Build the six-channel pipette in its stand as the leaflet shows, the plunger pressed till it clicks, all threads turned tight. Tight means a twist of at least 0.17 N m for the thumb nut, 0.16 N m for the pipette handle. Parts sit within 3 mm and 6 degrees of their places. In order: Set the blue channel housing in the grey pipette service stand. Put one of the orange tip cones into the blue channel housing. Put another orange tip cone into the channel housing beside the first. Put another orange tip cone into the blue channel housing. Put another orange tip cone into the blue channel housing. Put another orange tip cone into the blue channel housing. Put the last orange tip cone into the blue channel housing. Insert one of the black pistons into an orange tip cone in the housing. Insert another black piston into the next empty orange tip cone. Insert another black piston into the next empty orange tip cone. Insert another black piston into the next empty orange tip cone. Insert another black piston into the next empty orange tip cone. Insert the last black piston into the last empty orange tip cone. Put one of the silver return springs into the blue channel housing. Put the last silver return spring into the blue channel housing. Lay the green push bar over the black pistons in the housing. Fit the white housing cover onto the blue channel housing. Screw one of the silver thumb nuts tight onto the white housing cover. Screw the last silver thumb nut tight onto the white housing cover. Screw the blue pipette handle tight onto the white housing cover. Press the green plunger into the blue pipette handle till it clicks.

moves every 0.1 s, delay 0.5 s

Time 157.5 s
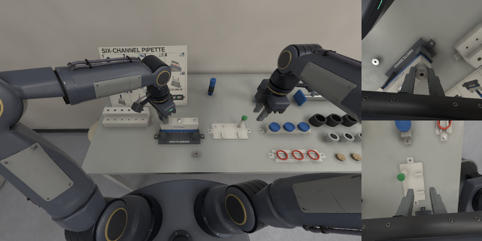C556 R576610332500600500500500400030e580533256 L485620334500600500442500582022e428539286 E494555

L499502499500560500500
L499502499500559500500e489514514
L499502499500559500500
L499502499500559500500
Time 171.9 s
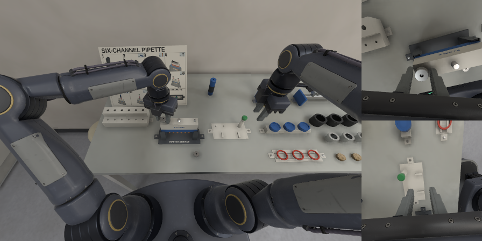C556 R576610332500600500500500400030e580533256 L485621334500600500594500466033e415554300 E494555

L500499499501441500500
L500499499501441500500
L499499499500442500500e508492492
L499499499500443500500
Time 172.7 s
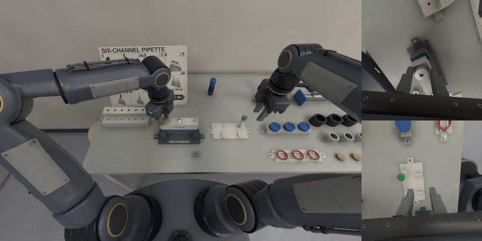C556 R576610332500600500500500400030e580533256 L485621334500600500542500591033e422544291 E494555

L500499499500443500500
L500499499500441500500
L499499499500442500500
L499500499500441500500
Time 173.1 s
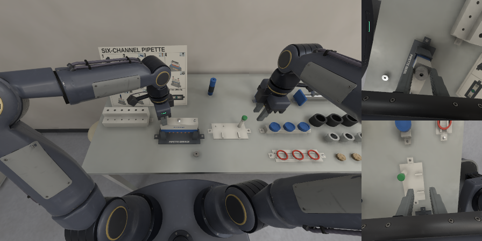C556 R576610332500600499500499400030e580533256 L485620334500600500460500592033e426540288 E494555

L499500499500442500500e506496496
L500499499501441500500
L500499499501442500500
L500499499500442500500
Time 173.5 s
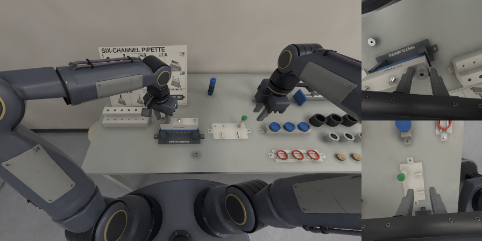C556 R576610332500600500500500400030e580533256 L485620334500600500409500542033e430537284 E494555

L499500499500441500500
L499499499500441500500
L500499499500441500500
L500499499500442500500
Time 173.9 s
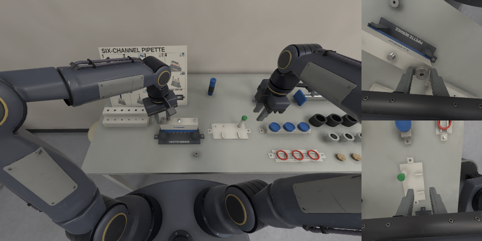C556 R576610332500600499500499400030e580533256 L485621334500600500413500450033e433536282 E494555

L500500499501445500486
L499500499501465500500
L499500499500486500500
hold
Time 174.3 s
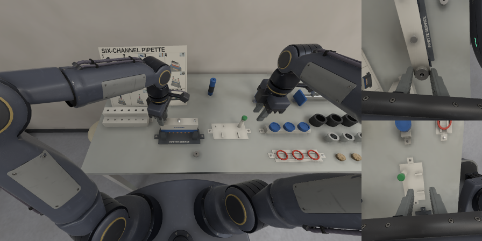C556 R576610332500600499500499400030e580533256 L485621334500600500470500404033e436534279 E494555

L500499499
hold
hold
hold
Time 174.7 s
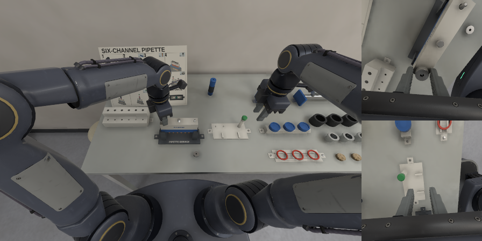C556 R576610332500600500500500400030e580533256 L485621334500600500541500409033e440533277 E494555

L500500499500524500500e493503504
L500500499500547500500
L499500499500558500500
L499500499500559500500
L499500499500559500500
L499500499500559500500
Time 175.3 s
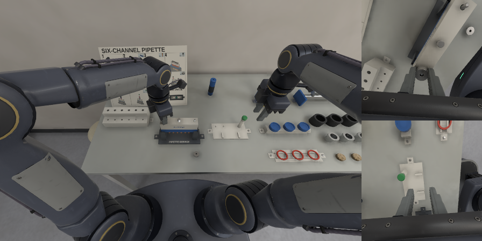C556 R576610332500600500500500400030e580533256 L485621334500600500542500409023e440533277 E494555

L499500499500558500500
L499500499500558500500
L499500499500558501500
L499500499500560501500
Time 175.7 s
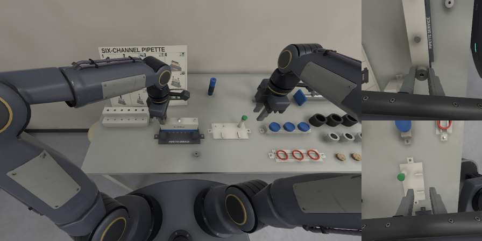C556 R576610332500600500500500400030e580533256 L485621334500600500470500405023e436534280 E494555

L499500499500559500500e490506509
L500500499500560500500
L500500499500560500500
L500500499500558500500
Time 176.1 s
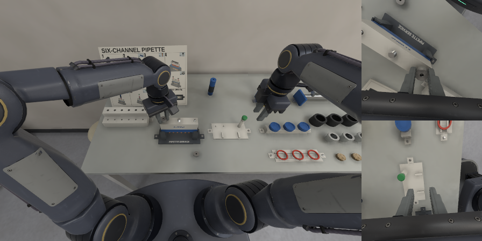C556 R576610332500600500500500400030e580533256 L485621334501600500409501459023e433535282 E494555

L500500499500559500500
L500500499500558500500
L500500499500559500500e489510510
L499500499500558500500
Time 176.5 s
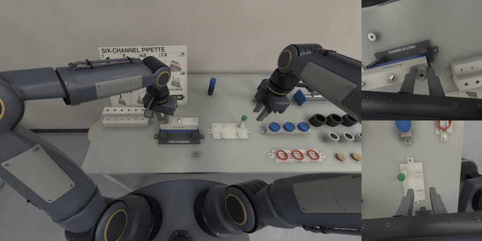C556 R576610332500600500500500400030e580533256 L485621334500600500410500543023e429538285 E494555

L499500499500560500500
L500500499500558500500
L500500499500559500500
L500500499500559500500
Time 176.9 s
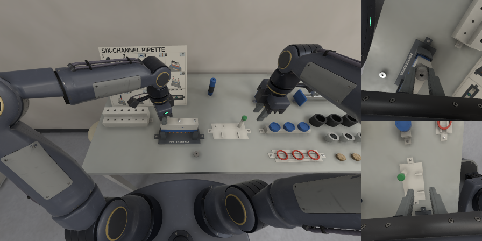C556 R576610332500600500500500400030e580533256 L485621334500600500472500596023e426540288 E494555

L499500499500559500500e489514514
L500500499500558500500
L500500499500559500500
L500500499500554500510
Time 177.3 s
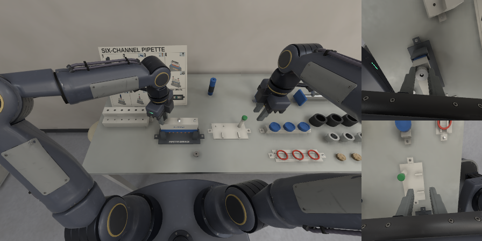C556 R576610332500600500500500400030e580533256 L485621334500600500543500590023e421544292 E494555

L500500499500535500500
L500500499500514500500
hold
hold
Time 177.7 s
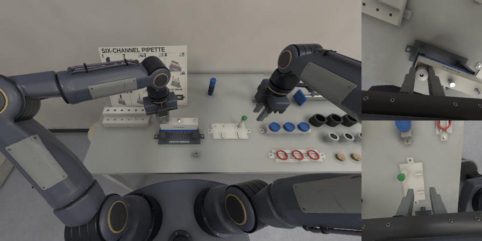C556 R576610332500600500500500400030e580533256 L485621334500600500599500516023e417550297 E494555

hold
L499499499500496500500
L499499499500476500500
L500499499500455500500e506490491
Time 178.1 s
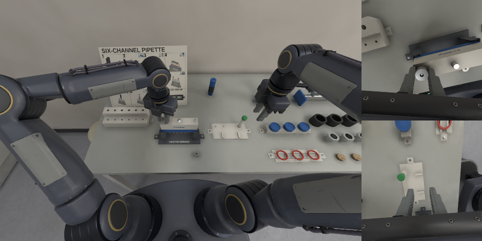C556 R576610332500600499500499400030e580533256 L485621334500600500594500465031e415553300 E494555

L500498499500444500500
L500499499500442500500
L500499499500440500500
L500499499500441500500
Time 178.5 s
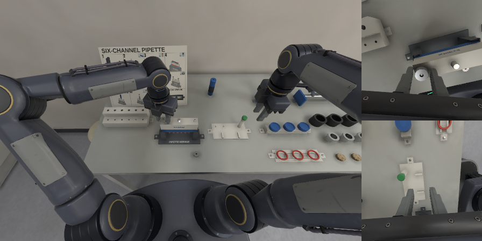C556 R576610332500600500500500400030e580533256 L485621334500600500594500467033e415553300 E494555

L499499500500442500500
L499499500500442500500
L499499499500441500500e508492493
L500499499500442501500
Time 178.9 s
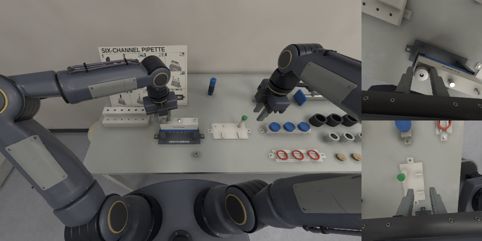C556 R576610332500600500500500400030e580533256 L485621334500600500593500538033e418548295 E494555

L500500499500442501500
L500500499500441500500
L499499499501441500500
L499499499501442500500
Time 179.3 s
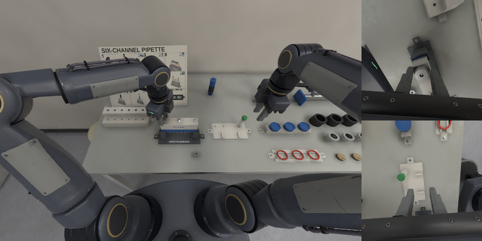C556 R576610332500600500500500400030e580533256 L485621334500600500533500594033e423543290 E494555

L500500499500442500500
L500500499500440500500
L500499499500442500500
L499499499500442500500e506497495
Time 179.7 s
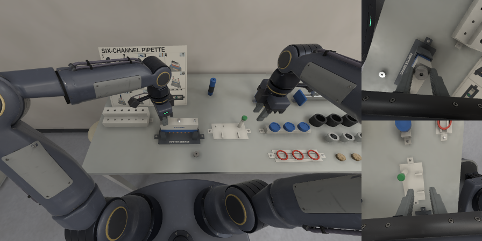C556 R576610332500600499500499400030e580533256 L485621334500600500461500592033e427540287 E494555

L499499499500441500500
L499499499501441500500
L500499499501442500500
L500500499500442500500
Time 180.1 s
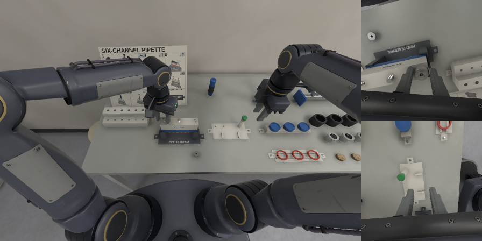C556 R576610332500600499500499400030e580533256 L485621334500600500402500521033e431537284 E494555

L500500499500441500500
L500499499501441500500
L499499499501441500500
L499499499500446500467
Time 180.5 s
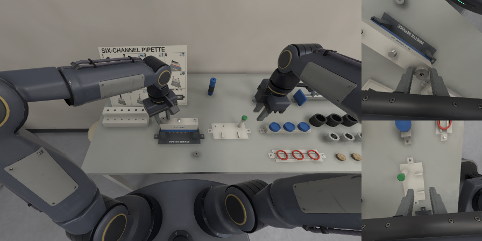C556 R576610332500600499500499400030e580533256 L485621334500600500419500441033e434535281 E494555

L500500499500465500500
L500500499500487500500
hold
L499499499
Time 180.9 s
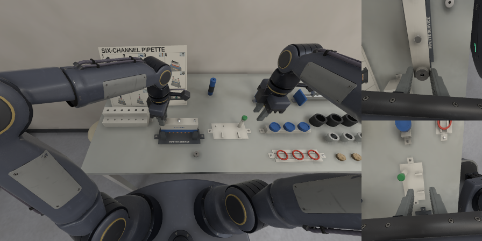C556 R576610332500600500500500400030e580533256 L485621334500600500491500400033e438533279 E494555

hold
hold
hold
L499500499500522500500
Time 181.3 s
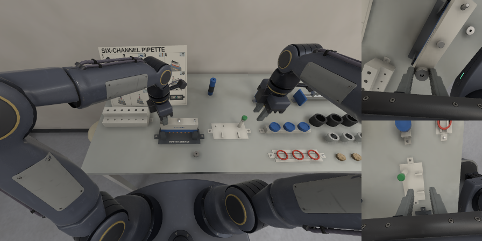C556 R576610332500600500500500400030e580533256 L485621334500600500542500409023e440533278 E494555

L499500499500543500500e490503506
L499500499500554500500
L499500499500555500500
L499501499500554500500
L499501499500553500500
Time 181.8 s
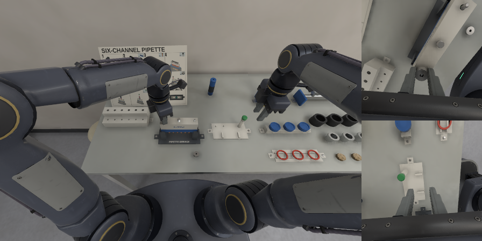C556 R576610332500600500500500400030e580533256 L485621334500600500539500408022e440533277 E494555

L499500499500554500500
L499500500500555500500
L499501500500555500500
L500501500500555500500
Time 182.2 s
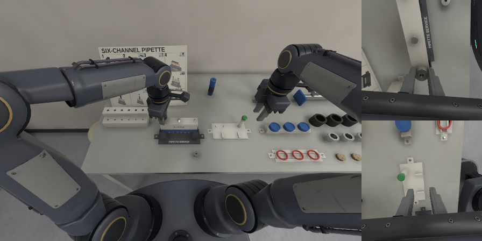C556 R576610332500600499500499400030e580533256 L485621334500600500473500404022e436534280 E494555

L500501500501554500500
L500501500501555500500
L500501500501555500500e491507508
L500501500500555500500
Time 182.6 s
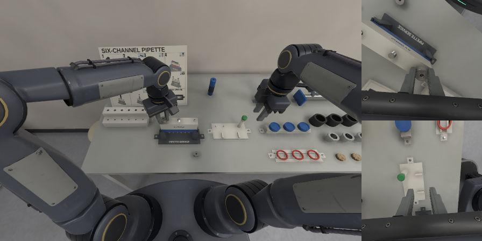C556 R576610332500600500500500400030e580533256 L485621334500600500409500459022e433535282 E494555

L500501500500554500500
L500501500501555500500
L500501499501555500500
L500501499501554500500
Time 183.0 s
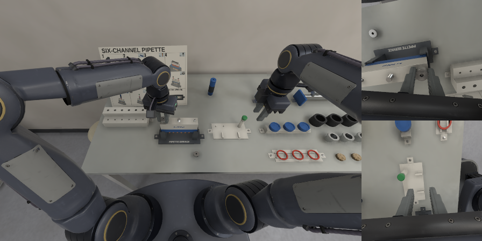C556 R576610332500600500500500400030e580533256 L485621334500600500406500535022e430537284 E494555

L500500500500555500500e490509511
L500500500500555500500
L500501499500554500500
L500501499501555500500
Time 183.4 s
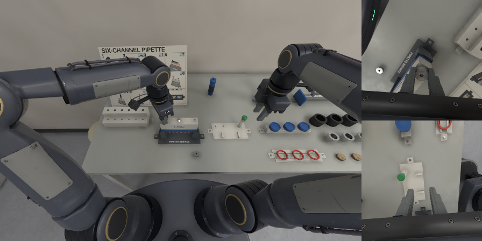C556 R576610332500600500500500400030e580533256 L485621334500600500458500591022e426540287 E494555

L500501499501555500500
L500501499500554500500
L500501499500554500500e490514513
L500500499500552500500
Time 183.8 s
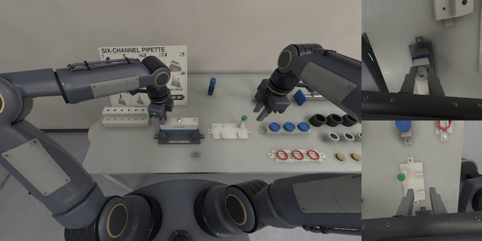C556 R576610332500600500500500400030e580533256 L484621334500600499535501594022e423543291 E494555

L500499499500483500500
hold
hold
hold
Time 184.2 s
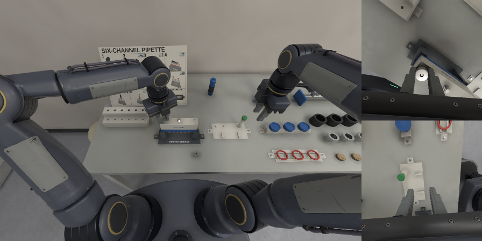C556 R576610332500600500500500400030e580533256 L485621334500600500591500542022e419547294 E494555

hold
L499499499500505500500
L499499499500510500500
L500500499500509500500
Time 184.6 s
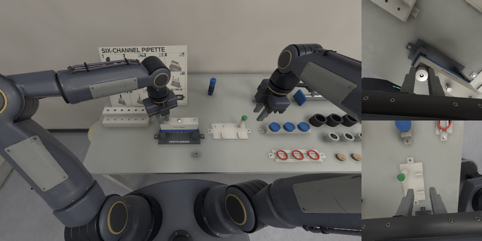C556 R576610332500600500500500400030e580533256 L485621334500600500589500546022e419547295 E494555

hold
hold
hold
hold
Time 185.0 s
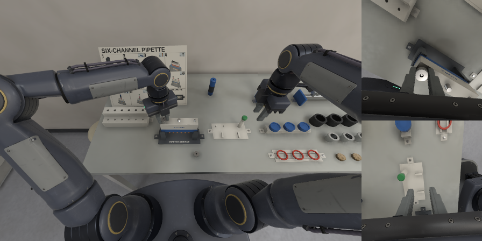C556 R576610332500600499500499400030e580533256 L484621334500600500590500543022e419547295 E494555

hold
L501500498
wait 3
L500500499500507500500
L500500499500512500500
L500500499500510500500
hold
L500500499500503500500
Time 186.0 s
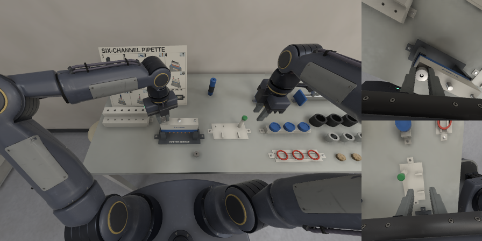C556 R576610332500600500500500400030e580533256 L485621334500600500592500538022e419548295 E494555

hold
hold
R490505496500495500512 L500500498500501500520
R480511492500490500500 L500498498
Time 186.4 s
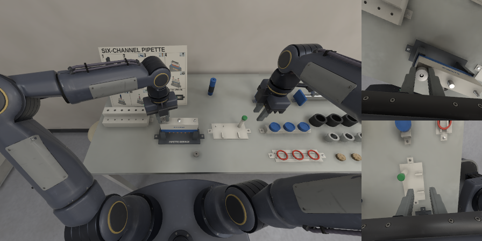C556 R576610332500600500500500400030e580533256 L485621334500600500596500529022e418548296 E494555

R468517488500485500500 L500487499
R461520486500481500500 L498475499500500500500
R457522485500479500500 L485471498500494500500
R456524485500478500500 L470475497500485500500
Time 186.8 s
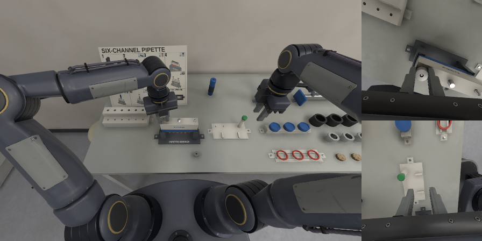C556 R576610332500600500500500400030e580533256 L485621334500600500596500528022e418549296 E494555

R455524484500478501500 L456484497500474500500
R455524484500478501500 L447492497500465500500
R456523484500479501500 L444499496500462500500
R456523485501479500500 L444500496500463500500
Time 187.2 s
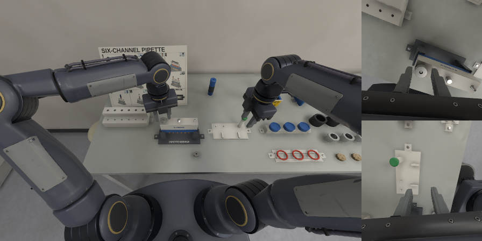C556 R564616328500600499520499402042e580533256 L485616334500600500596500528042e418547294 E494555

R457523485501479500500 L443501496500464500500
R461521486500481501500 L444501497500465500500
R470516489500485501500 L445501496500466500500
R478511492500489501500 L448500496500468501500
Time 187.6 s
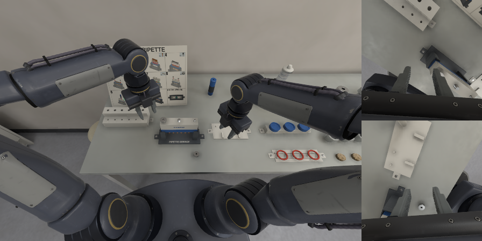C556 R548626323500600499547499412042e579532261 L471609334500600500585500553042e413541279 E494555

R489505495 L460500496500474501500
L472500498500482501500
R501500499500500500500 L486499499500490500500
L496499499
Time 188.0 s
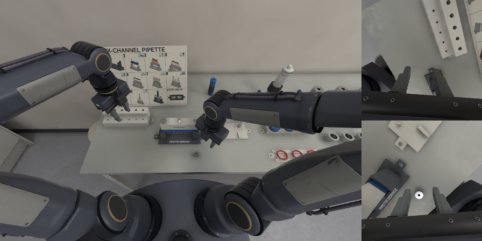C556 R528637316501600500573499432042e573531272 L445610333500600500540500592042e413537262 E494555

hold
hold
hold
hold
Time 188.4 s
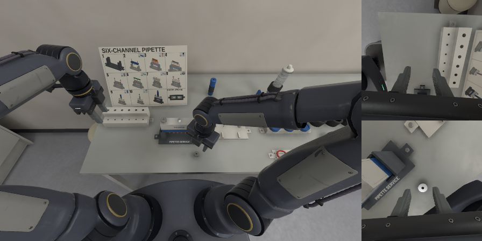C556 R522640314500600500580500440042e570531277 L427610332500600500503500600042e415535256 E494555

R501499500 L501499499
hold
L501499500
hold
L501499499
R500501498
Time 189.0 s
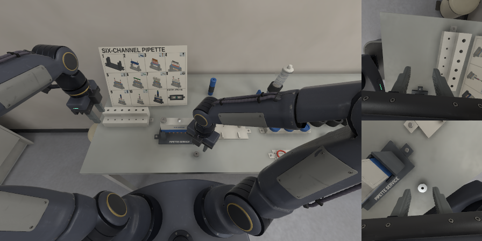C556 R522640314500600500580499440042e570531277 L426610332500600500500500600042e415535256 E494555

R498509495
R496518492
R496524491
R496526492
